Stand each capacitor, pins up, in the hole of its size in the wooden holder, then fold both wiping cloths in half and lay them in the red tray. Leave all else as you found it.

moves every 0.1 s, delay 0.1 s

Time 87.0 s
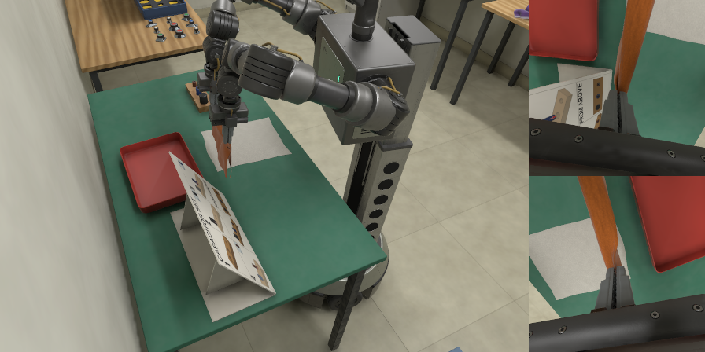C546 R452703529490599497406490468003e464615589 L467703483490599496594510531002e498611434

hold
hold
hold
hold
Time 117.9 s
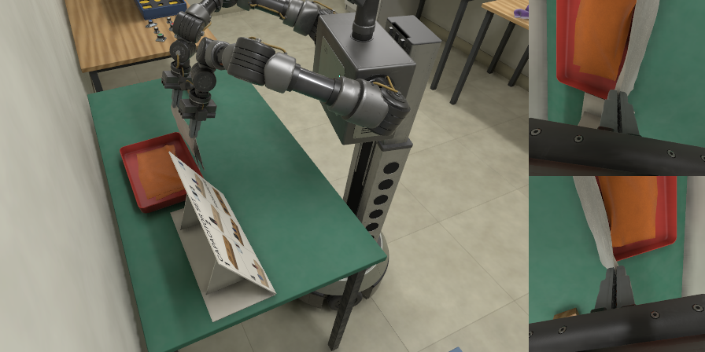C546 R410713541472595483416467456003e460630603 L432713498472594483584533544002e488624467

R452506469490498516500 L451506470490498516500
R451506469489498516500 L450506470489498516500e494525507
R450505469488498516500 L449506470489499517500e490535504
R450505469488498516500 L450506470489499517500e490540501
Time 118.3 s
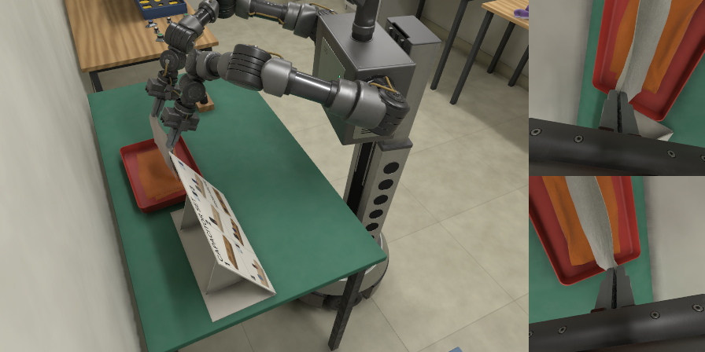C546 R392715529455584469426446460003e457639598 L413715486454584470574555539002e486633470

R451505470489498516500 L451506470489498516500e493542503
R456506471490499515500 L456507473490498515500e493544506
R467508478492499512500 L467509479492499512500e496537506
R480512485494499509500e498522490 L479512486494499508500e499530505
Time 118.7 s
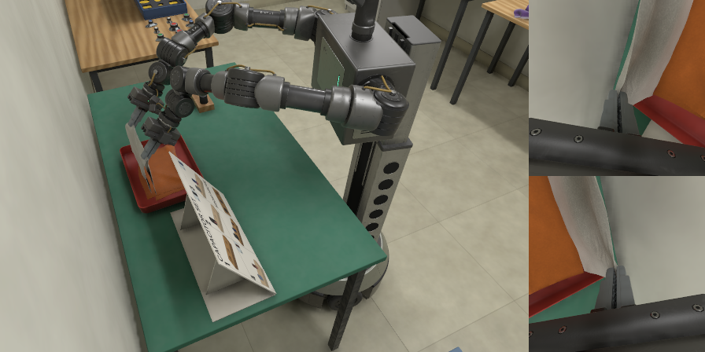C546 R375718518441569458438428467003e455650591 L396718475441569458561572532002e484649472

R495515494497499504500 L495516495497499503500e500521502
R508518501499499499500 L508519502499499499500
R519523509501500495500 L519524508502500495500
R525524512503500493500 L524524512503500493500
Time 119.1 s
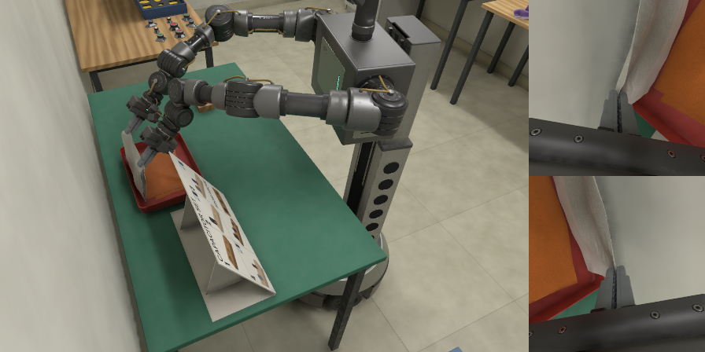C546 R376726518442568456439428468003e455655592 L397726475441568456561573532002e483655472

R527524514504500492500 L527524514504500492500
R528525514504500492500 L529525514504500492500
R529525514504500492500 L529525513504500491500
R528525514504500492500 L528525513504500492500
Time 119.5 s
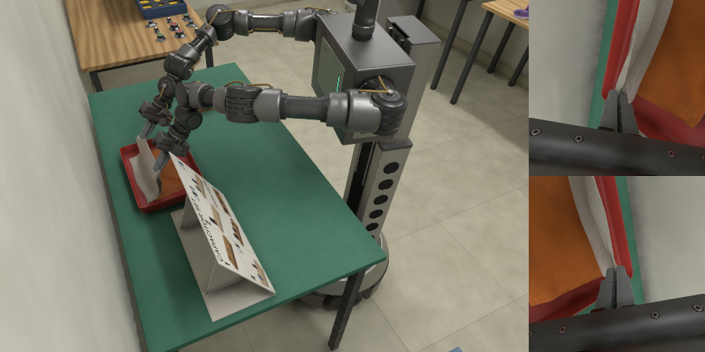C546 R387735523449576460432436465003e455656597 L408735481449576460568564535002e483658470

R528525514504500492500e501502507 L528525514504500492500e500505500
R528525514504500492500 L528525514504500492500e500504499
R528523513504500492500 L528524513504500491500
R527523513504500492500 L527523512504500492500
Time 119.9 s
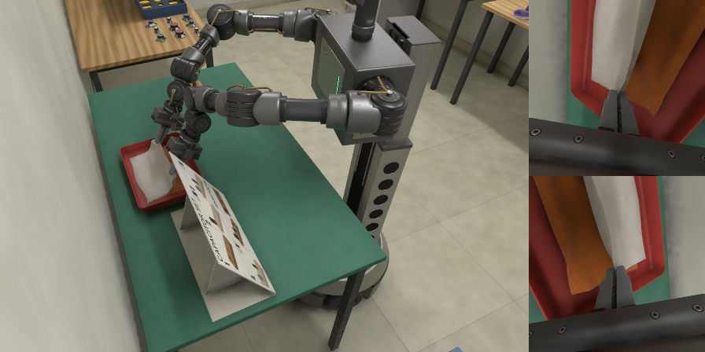C546 R398745529457583465425446462003e456658601 L419745486457583465575554538002e483661470

R523520511503500493500 L523520511503500493500
R519517509503500494500 L518516509503500494500
R513511506502500496500 L513511507502500496500
R508507504502500497500 L508507504501500497500
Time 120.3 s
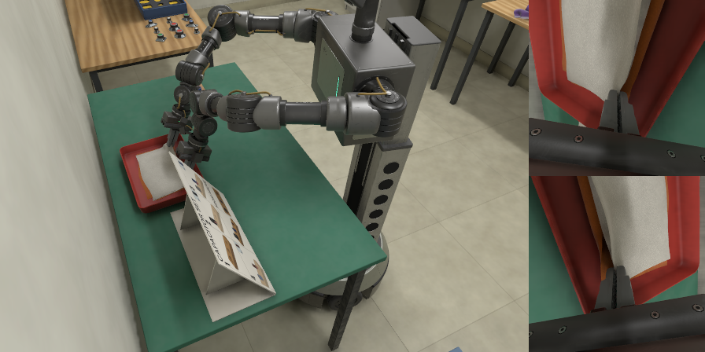C546 R405752533464588468421453460003e456660602 L427752490464588468579547540002e483664469

R504503502
L502501501
hold
hold
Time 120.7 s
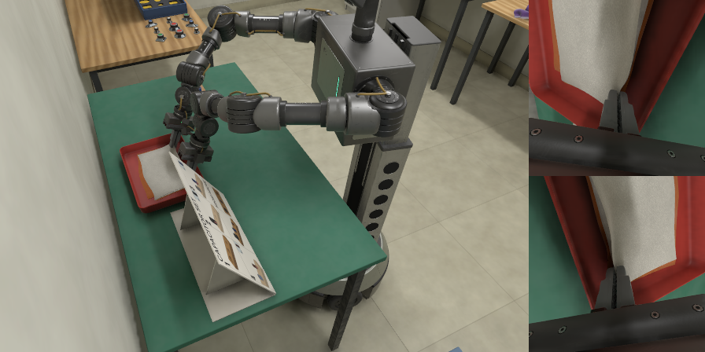C546 R406753533465589469421455459003e456660602 L428753491465588468579546540002e483665470

hold
R500500499499500500507 L500499499501500500510
R501499499499500500518 L500499499501500500519
L501498499
R501497500500499500512 L502497501500500500509
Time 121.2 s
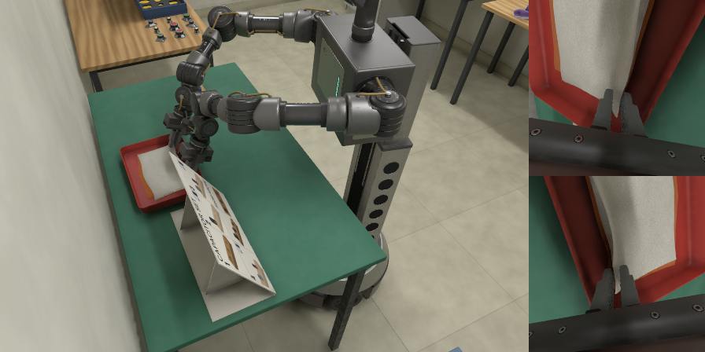C546 R406753533465588468421454460021e456660603 L428753490465589469579545541021e483664469

R502494501 L502494501
R503490501501500498500 L503490501501500499500
R505482502502500497500e500482499 L505482502502500497500e499480497
R508474504502500495510 L509474503502500495510e499471498
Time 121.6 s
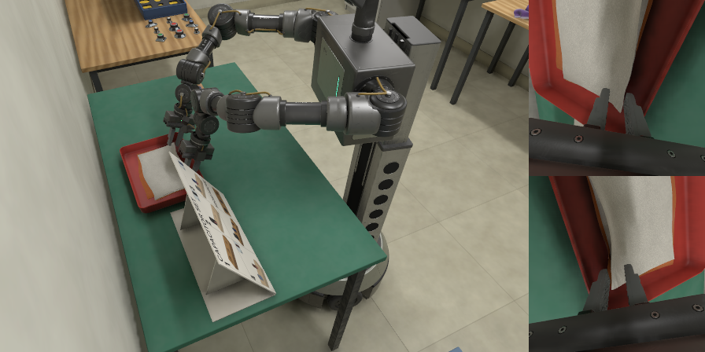C546 R407749534467589469420457459023e456657603 L429749491467590470580543541022e483661467

R514469507503500494500e501484504 L514470506503500494500e500464498
R520469511505501494521e503472506 L521469510504500494522e501462496
R530469516507501493500e504465506 L530468514506501493500e503455493
R538469520508501492531e506462508 L539469517508501492532e505453490
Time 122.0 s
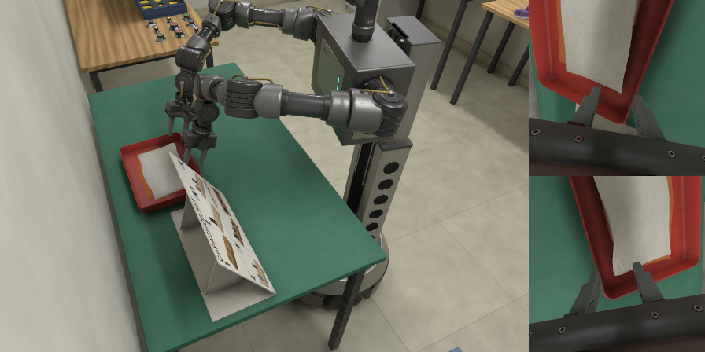C546 R415737538474593475417465457054e457646605 L436737495474593476583535543054e483646466

R545470523509501491500 L547471519509501491500e508453489
R547470525510501491533 L550470521510501490532e508460488
R548471526510501491500 L550471522510501490500e507470484
R545473525510501491519 L547473522510501491518e506479483
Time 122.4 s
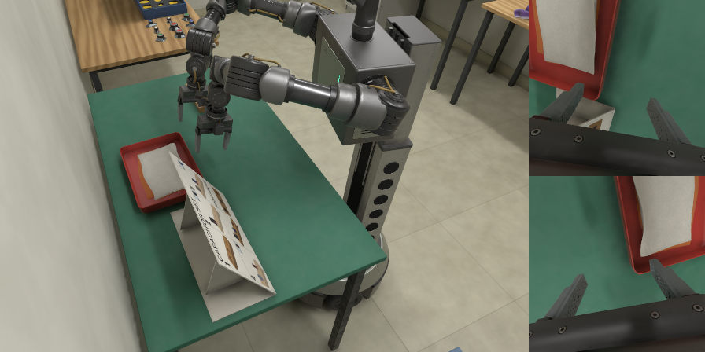C546 R432725547484598487413480455101e460633610 L455725503485598488587519545100e486630461

R537478520508501492500 L538478517508501493500
R526485514506501494500 L526484512505501495500
R514492508 L513492507503500497500
L505497504
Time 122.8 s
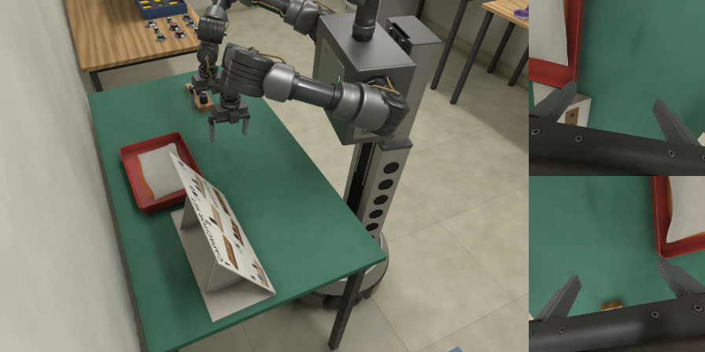C546 R444718553492600495411491455110e463627612 L466718508491600496589510546110e488626457

hold
hold
L500500499
hold
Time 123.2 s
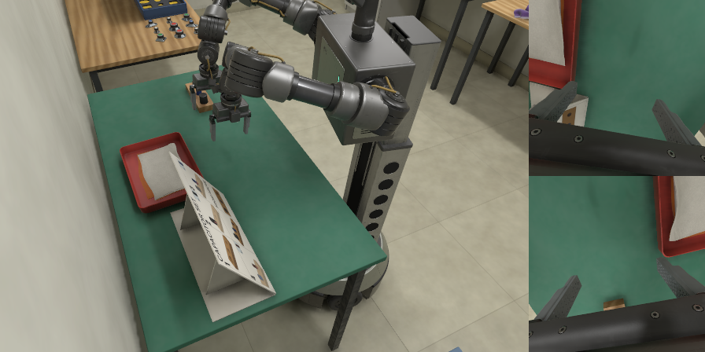C546 R444718554492600496411491455110e463627612 L466718509492600497588509546110e488626457

hold
hold
hold
hold
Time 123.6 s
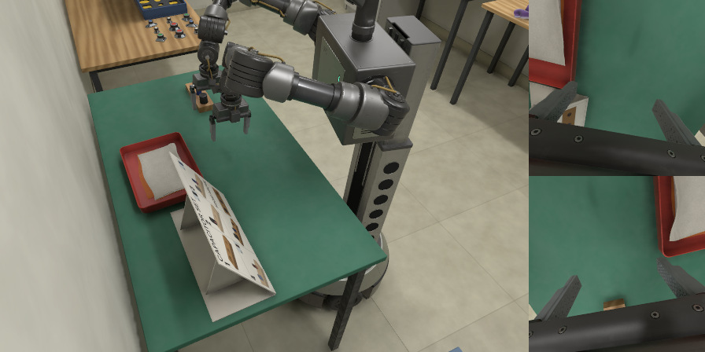C546 R444718554492600496411491455110e463627612 L466718509492600497588509546110e488626457

hold
hold
hold
hold
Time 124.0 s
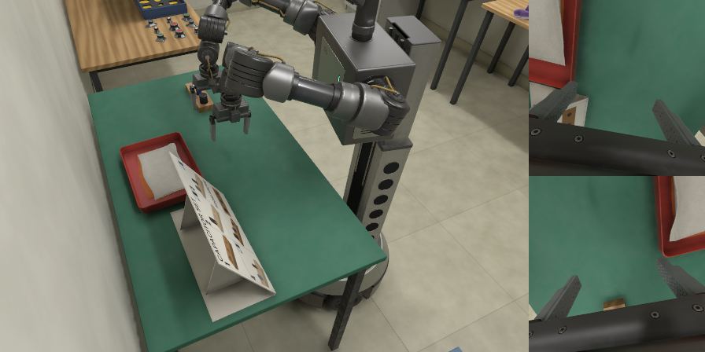C546 R444718554492600496411491455110e463627612 L466718509492600497588509546110e488626457

done
